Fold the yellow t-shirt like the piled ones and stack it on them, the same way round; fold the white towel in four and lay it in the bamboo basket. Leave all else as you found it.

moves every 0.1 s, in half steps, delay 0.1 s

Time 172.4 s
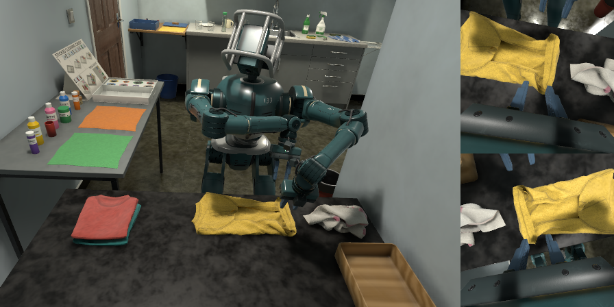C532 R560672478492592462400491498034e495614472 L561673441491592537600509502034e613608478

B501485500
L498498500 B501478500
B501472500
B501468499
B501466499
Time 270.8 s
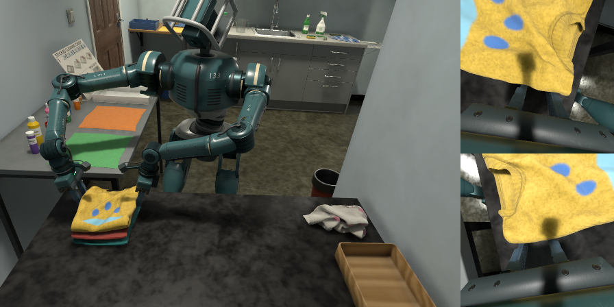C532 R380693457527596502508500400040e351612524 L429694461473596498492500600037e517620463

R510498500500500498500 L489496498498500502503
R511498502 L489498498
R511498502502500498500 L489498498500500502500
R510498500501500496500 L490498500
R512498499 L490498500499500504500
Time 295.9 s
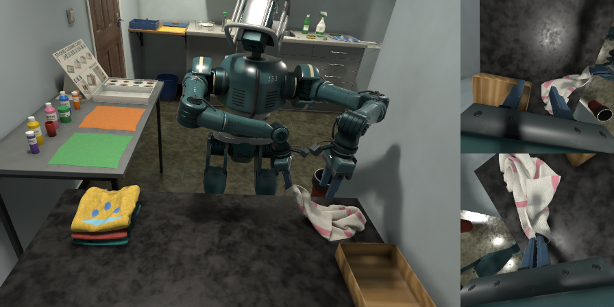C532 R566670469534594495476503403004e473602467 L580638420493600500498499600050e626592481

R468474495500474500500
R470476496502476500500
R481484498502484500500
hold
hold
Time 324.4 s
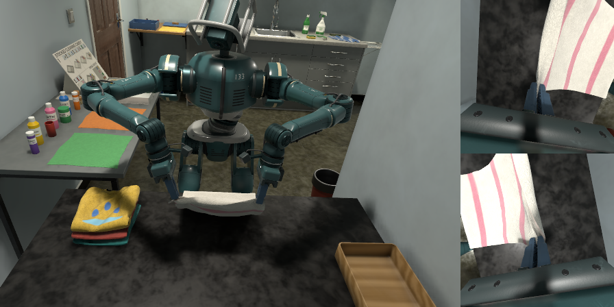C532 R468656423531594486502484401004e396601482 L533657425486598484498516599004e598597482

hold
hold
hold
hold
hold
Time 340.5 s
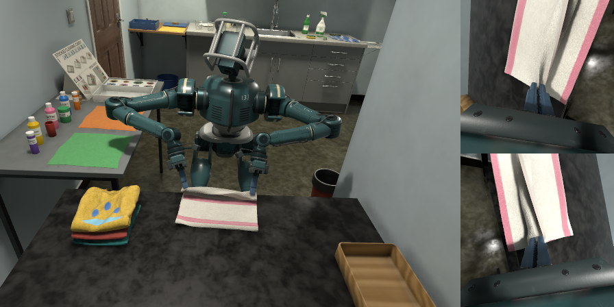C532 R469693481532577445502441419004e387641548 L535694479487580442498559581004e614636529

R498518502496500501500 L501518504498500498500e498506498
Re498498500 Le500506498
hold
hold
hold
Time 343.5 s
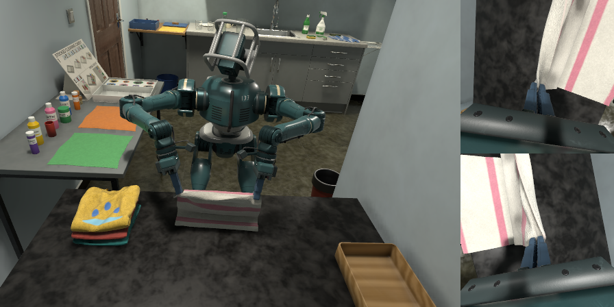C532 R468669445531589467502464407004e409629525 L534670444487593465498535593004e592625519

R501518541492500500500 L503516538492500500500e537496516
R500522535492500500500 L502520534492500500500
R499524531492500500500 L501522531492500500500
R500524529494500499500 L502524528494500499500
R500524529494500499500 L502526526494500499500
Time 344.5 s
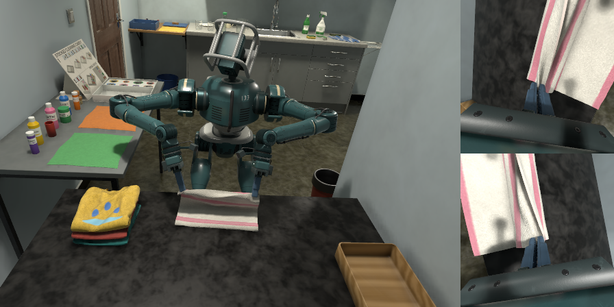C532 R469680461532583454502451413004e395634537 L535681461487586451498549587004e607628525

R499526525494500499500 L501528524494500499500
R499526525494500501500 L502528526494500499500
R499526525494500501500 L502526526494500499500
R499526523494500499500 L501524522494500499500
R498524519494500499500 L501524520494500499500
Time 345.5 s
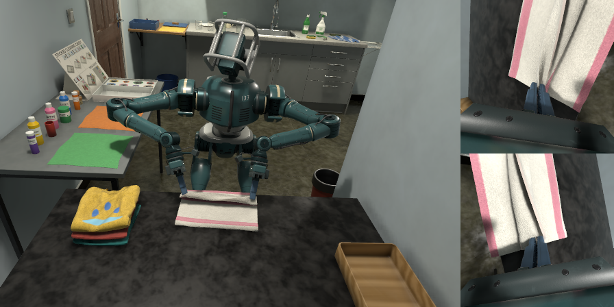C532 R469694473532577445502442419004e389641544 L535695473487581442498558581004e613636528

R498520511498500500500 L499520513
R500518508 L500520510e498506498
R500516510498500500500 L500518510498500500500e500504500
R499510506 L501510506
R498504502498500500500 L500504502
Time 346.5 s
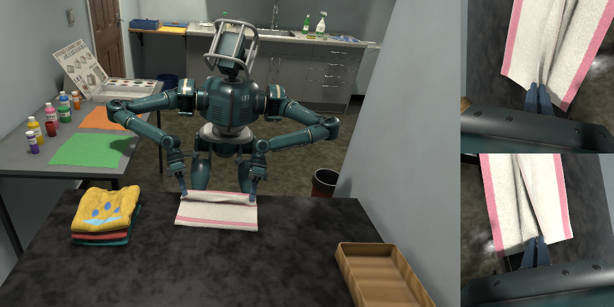C532 R469695474532578446503442419004e389641544 L535696474488580442498558581004e612635528

R499446469506502501500 L501446469508500500500
R499446469506502501500 L501446469508500500500
R499448469508500500500 L501448467506500499500
R499454467508500500500 L500452465506500501500
R500458463506500501500 L499458461506500501500
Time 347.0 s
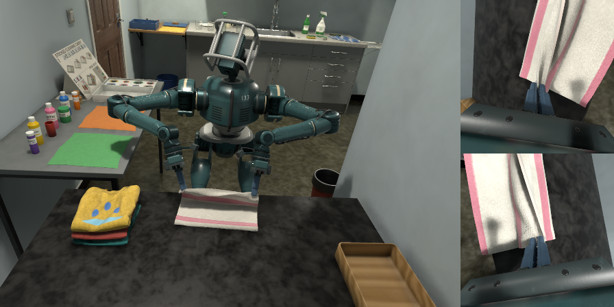C532 R469681466532581451502448415004e393635539 L535682465487584448498553585004e610629527

R499462459506500501500 L499462459508500500500
R499460459506500501500 L498460457508500500500
R497462462506500501500 L499460459506500501500
R499462461506500501500 L499462459506500499500
R499462459507502503500 L499462459506500499500
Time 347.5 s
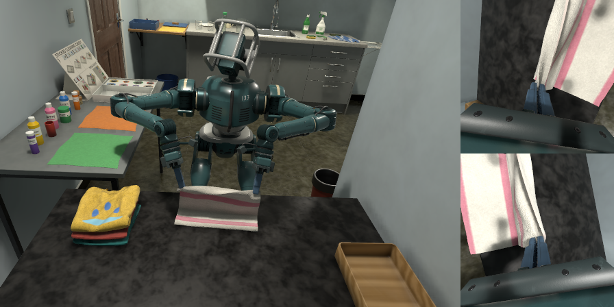C532 R469672456532584456503452412004e397632534 L535673456487587453498547588004e605626524

R499462459507502503500 L498462457506500501500
R499466459506500501500 L498468457506500501500
R499474459 L500474455506500499500
R497480458504500499500 L500478453504500499500
R498478457504500501500e538482477 L499478451504500501500
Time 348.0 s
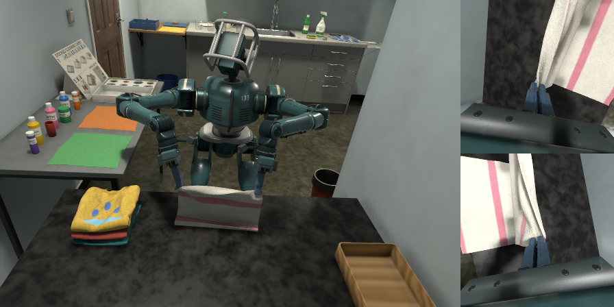C532 R468664446532586460503457410004e406628528 L534665444487590458498542591004e595623520

R498476457504500501500 L497480451504498501500
R498478457504502501500 L498480453504498499500
R496488466 L498488464
R498498474 L500496473
R499502480 L501500477
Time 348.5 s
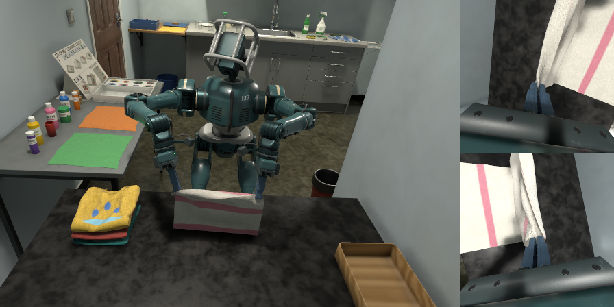C532 R468660436531588463502461408004e416625521 L533661433487591461498539592004e582622516

R499502480 L499500478
R499500480 L499502478500500500500
R498502482 L500502482
R499504496 L501504496
R499508513 L501508512
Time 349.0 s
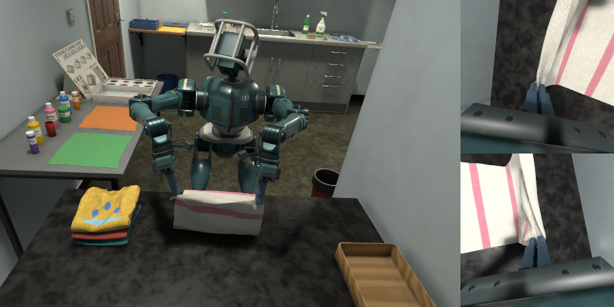C532 R468660431531588463502461408004e421625519 L533661427487591461498539592004e574623515

R499510523 L502510520
R499510525 L503510522
R500510527 L502510528
R501508531 L502508534
R502508534 L502506536
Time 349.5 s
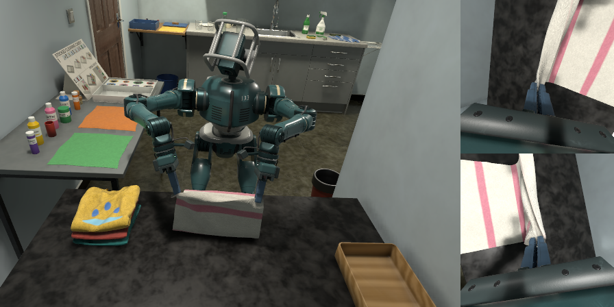C532 R468663437531587463502460408004e414627522 L534664434487591460498540592004e584624517

R500508537 L502506536e535492510
R500512535 L502512534e533494511
R501516533500498500500 L501516533500500500500e531498511
R501520531498500500500 L503520532498500500500
R501518531498500500500 L501518533
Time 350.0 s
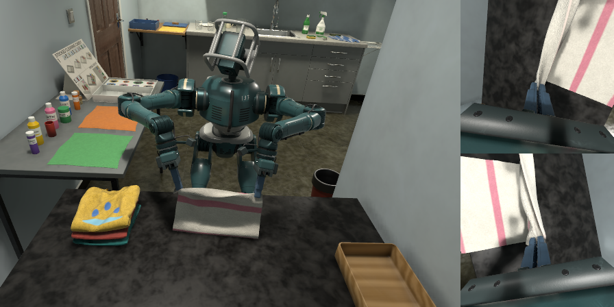C532 R468666445531587462503460409004e408627526 L534666442487591460498541591004e592623519

R501516531498500498500 L501516533498500500500
R500516529498500498500 L502516528498500498500
R501512520 L502512518
hold
hold
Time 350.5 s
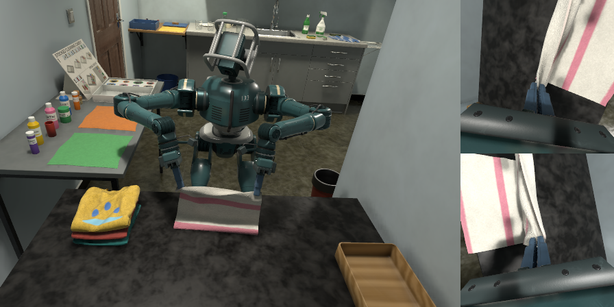C532 R469669452532586460502457410004e402629530 L534670449487590457498543590004e598623521

L500500500
hold
hold
hold
hold
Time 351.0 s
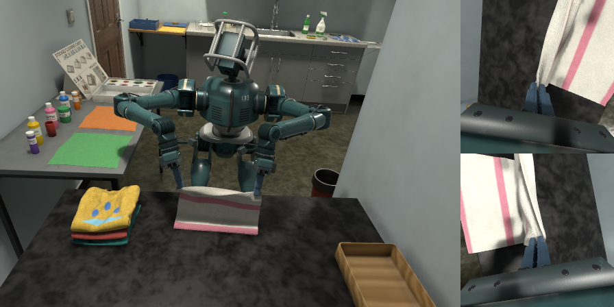C532 R469669452532586460502458409004e402629530 L534670449487590458498542591004e598623521

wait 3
R499512513498500500500 L501512514498500500500
R500524527494500501500 L502524526496500501500
R500530535494500499500 L504530534494500499500
R501528533494500499500 L504530534494500499500
R501530533496500499500 L502530534494500499500
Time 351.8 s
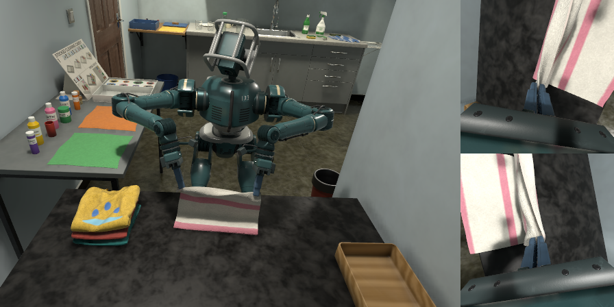C532 R469673456532585457502454411004e399631533 L535674453487588455498545589004e602625523

R501530533496500501500 L503530532496500499500
R499528531494500499500 L503528530494500499500
R500530529494500499500 L502528528494500499500
R500530527494500499500 L502530528494500499500
R500530527494500501500e487502515 L502532526494500499500
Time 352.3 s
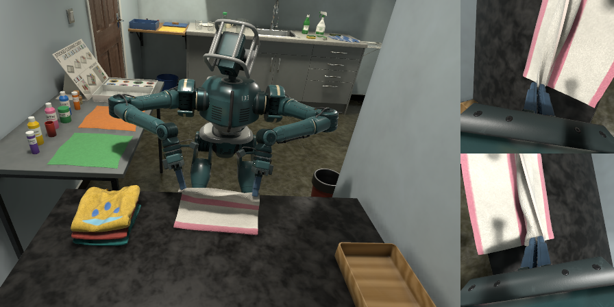C532 R469681465532582453502449414004e393635539 L535682463487585450498551586004e609628526

R500530527494500501500e487506515 L502530526494500499500
R502528526494500499500e487510515 L502528526494500499500
R501528524494500499500 L503528524494500499500
R501526520 L502526520
R500524516496500501500 L502524518496498499500
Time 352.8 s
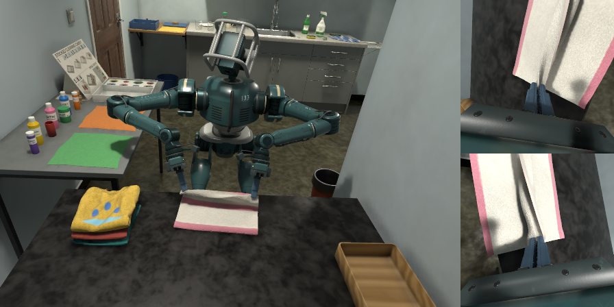C532 R470689472532579448503445417004e390638543 L535690469487582445499555583004e612632527

R500524516496500499500 L502524518496498499500
R500522516494500499500 L502524518494500499500
R500522516 L502522516
R501520512496502501500 L501520514496500501500
R500518510 L502516510
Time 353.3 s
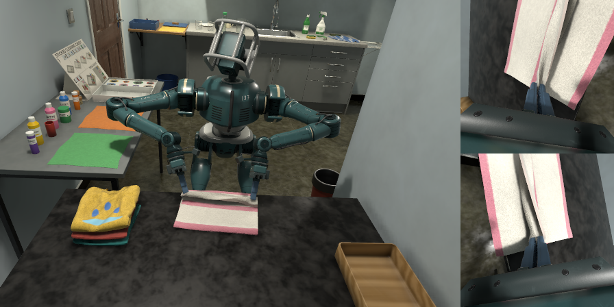C532 R470694476532577446503442419004e389640544 L536695474487581442498558581004e613635528

R500514508498500500500 L501514506498500498500
R499512506 L501514506498500498500
R499514506498500500500 L502516508
R499514506 L502514508
hold
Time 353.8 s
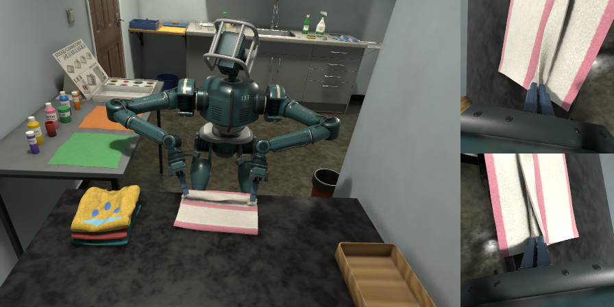C532 R470699478532576444502440420004e388643545 L536700476487580441498560580004e613638528

R498504502
hold
hold
L502504500
L502506500
hold
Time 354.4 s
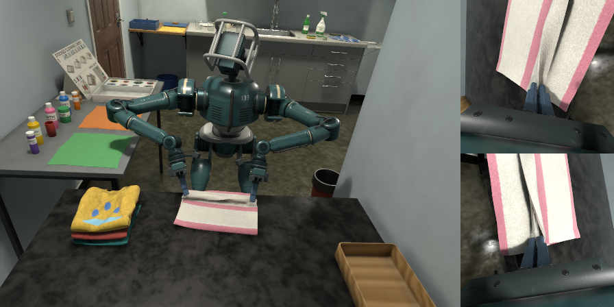C532 R470700478532576444502440420004e388643545 L536701476487579441498560580004e613638528

hold
hold
L502504500
L502506500
hold
hold
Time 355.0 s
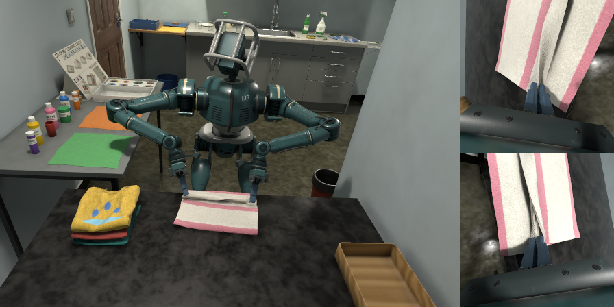C532 R470700478532576444502440420004e388643545 L536701476487579440498560580004e613638528

L502508500
L502510500
hold
R500500498500500500500
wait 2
R498502498 L501508504
L500508510e500498500
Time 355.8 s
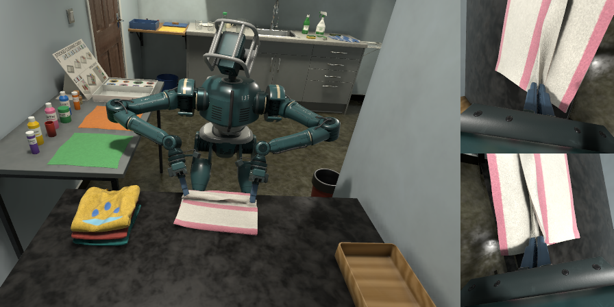C532 R470699478532576444502440420004e388643546 L536701476487579440498560580004e613639528

L501508512e500498500
R498502498 L501508514e500496500
L501508514e500504500
R499502496 L499508515e502504502
R499502496 L499508515e500502500
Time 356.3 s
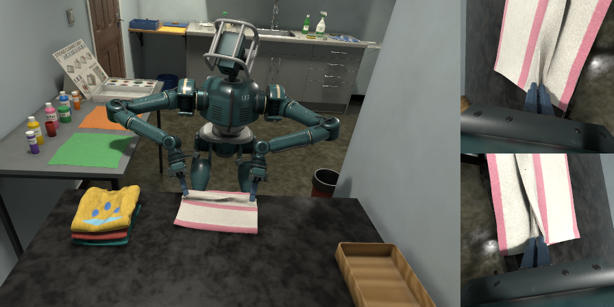C532 R470700478532576444502440420004e388643546 L536701479487579440498560580004e614638528

L501508514
R498502498 L501508514
R497504497 L501508514
hold
R500502498
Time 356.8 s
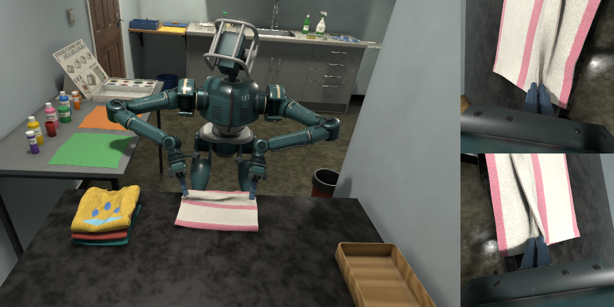C532 R470700478532576444502440420004e388643545 L536701482487579440498561580004e614638529

L501508504
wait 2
L501504506
L501500506
L501498506
L499496506
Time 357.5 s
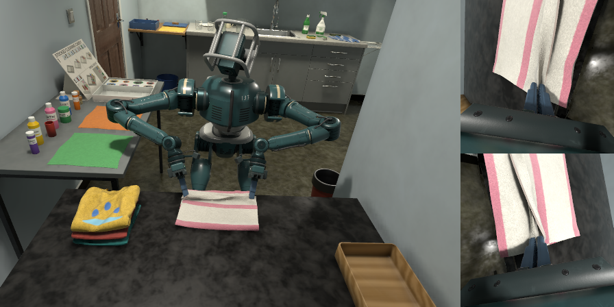C532 R470700478532576444502440420004e388643545 L536701482487579440498560580004e614638529

L500496508
L500498510
L501500512
L499500513
L500500508
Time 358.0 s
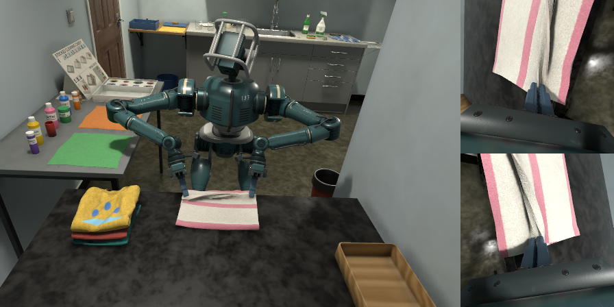C532 R470700478532576444502440420004e388643545 L536700485487579441498560580004e615638529

hold
hold
hold
R500502500498500500511 L500502500498500500511
hold
hold
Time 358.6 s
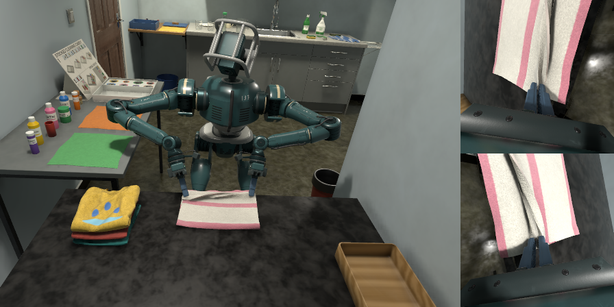C532 R469700477532576443502439420014e388643546 L535700486487579440498560580004e615638529

hold
hold
hold
hold
hold
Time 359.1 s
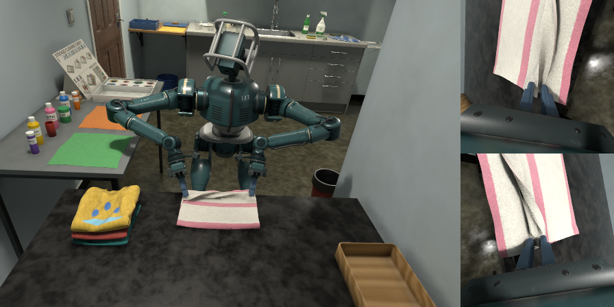C532 R469700477532576443502439421014e388643546 L535700486487579440498561580015e615638529

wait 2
R500500508 L500498508
R501496514 L499494515
R500492518 L500490518
R500490518 L502490516
R500490518 L500490516
R502490518502500500503 L500490516502500500505
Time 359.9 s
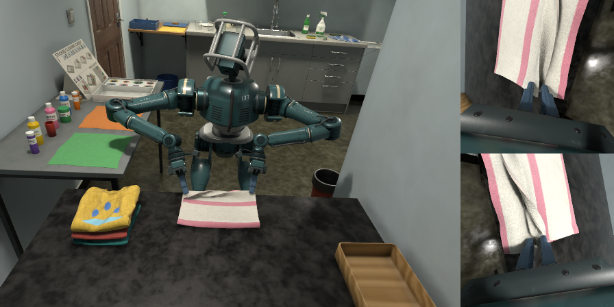C532 R469698481532576443502439420015e387643548 L535698490487579440498560580015e616637530

R501486520 L499486521
R499484525500500500500 L499484525500500500506
R498482525 L499482525
R499482525500500500504 L499482525500500500506
R500482527 L498482527
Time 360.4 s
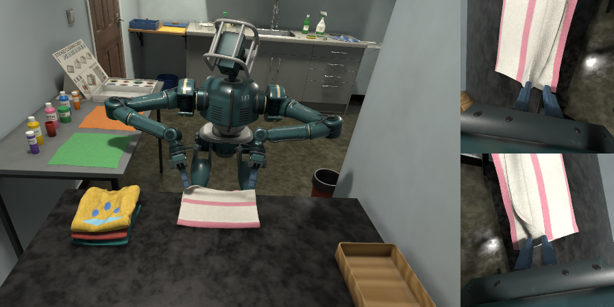C532 R469694487532576443502440420021e385641551 L535694495487579440498560580029e616636531

R499484525 L499484525
R499490515 L499490515
hold
hold
L500500500
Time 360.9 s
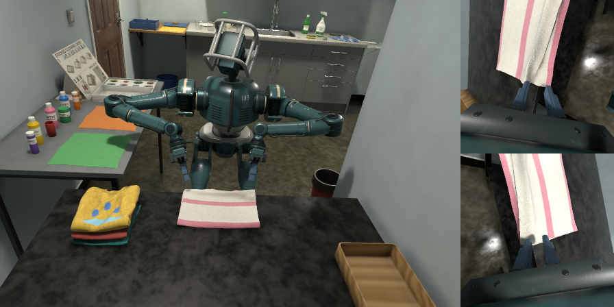C532 R469691491532576444502440420022e384641553 L535692499487579440498560580030e616635531

Le500492500
hold
hold
hold
R505492493505510497500 L499500496502498498500
